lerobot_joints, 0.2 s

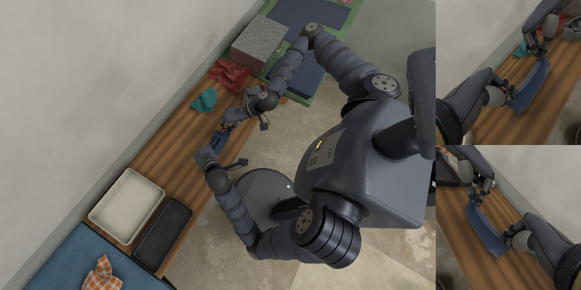R joints 80 42 -107 129 22 -53 84, 432 -28 112, 7 20 -98, 86 49 16, 0, tips 18 42 126, 25 52 126, 5 45 124, -12 47 121, -28 49 110. L joints 3 14 -8 132 32 -85 -3, 433 118 112, 7 -20 -98, -85 50 -16, 0, tips 19 -43 125, 28 -50 126, 5 -39 121, -10 -43 56, -22 -41 51. Torso joints 715. Base. Camera 311 347 876, 14 -35 -92, -85 -52 7
{"right_j1.pos": 79.7, "right_j2.pos": 41.9, "right_j3.pos": -107.4, "right_j4.pos": 128.9, "right_j5.pos": 22.2, "right_j6.pos": -53.5, "right_j7.pos": 84.0, "right_grip.pos": 0, "right_thumb_x.pos": 18.3, "right_thumb_y.pos": 42.2, "right_thumb_z.pos": 125.6, "right_index_x.pos": 24.8, "right_index_y.pos": 51.5, "right_index_z.pos": 126.0, "right_middle_x.pos": 4.9, "right_middle_y.pos": 44.8, "right_middle_z.pos": 124.5, "right_ring_x.pos": -12.4, "right_ring_y.pos": 46.9, "right_ring_z.pos": 121.4, "right_little_x.pos": -27.8, "right_little_y.pos": 49.1, "right_little_z.pos": 109.6, "left_j1.pos": 2.6, "left_j2.pos": 14.2, "left_j3.pos": -8.4, "left_j4.pos": 131.6, "left_j5.pos": 32.4, "left_j6.pos": -85.2, "left_j7.pos": -3.0, "left_grip.pos": 0, "left_thumb_x.pos": 18.9, "left_thumb_y.pos": -42.5, "left_thumb_z.pos": 124.8, "left_index_x.pos": 28.0, "left_index_y.pos": -50.4, "left_index_z.pos": 125.7, "left_middle_x.pos": 4.8, "left_middle_y.pos": -39.4, "left_middle_z.pos": 121.1, "left_ring_x.pos": -9.9, "left_ring_y.pos": -42.7, "left_ring_z.pos": 55.7, "left_little_x.pos": -21.7, "left_little_y.pos": -41.4, "left_little_z.pos": 51.0, "t1.pos": 714.7, "forward.pos": 0.0, "left.pos": 0.0, "turn_left.pos": 0.0}

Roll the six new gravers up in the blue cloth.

{"right_j1.pos": 83.2, "right_j2.pos": 40.8, "right_j3.pos": -108.2, "right_j4.pos": 126.1, "right_j5.pos": 28.8, "right_j6.pos": -51.1, "right_j7.pos": 82.7, "right_grip.pos": 0, "right_thumb_x.pos": 17.1, "right_thumb_y.pos": 67.9, "right_thumb_z.pos": 114.6, "right_index_x.pos": 19.2, "right_index_y.pos": 35.2, "right_index_z.pos": 119.2, "right_middle_x.pos": 5.0, "right_middle_y.pos": 40.9, "right_middle_z.pos": 122.2, "right_ring_x.pos": -12.3, "right_ring_y.pos": 46.6, "right_ring_z.pos": 121.2, "right_little_x.pos": -27.8, "right_little_y.pos": 49.1, "right_little_z.pos": 109.6, "left_j1.pos": 7.1, "left_j2.pos": 13.7, "left_j3.pos": -9.1, "left_j4.pos": 128.9, "left_j5.pos": 32.6, "left_j6.pos": -89.1, "left_j7.pos": -1.1, "left_grip.pos": 0, "left_thumb_x.pos": 18.1, "left_thumb_y.pos": -64.9, "left_thumb_z.pos": 115.1, "left_index_x.pos": 20.4, "left_index_y.pos": -37.1, "left_index_z.pos": 120.0, "left_middle_x.pos": 4.7, "left_middle_y.pos": -37.2, "left_middle_z.pos": 119.4, "left_ring_x.pos": -10.1, "left_ring_y.pos": -42.5, "left_ring_z.pos": 56.1, "left_little_x.pos": -21.3, "left_little_y.pos": -41.3, "left_little_z.pos": 51.4, "t1.pos": 714.2, "forward.pos": 0.0, "left.pos": 0.0, "turn_left.pos": 0.0}
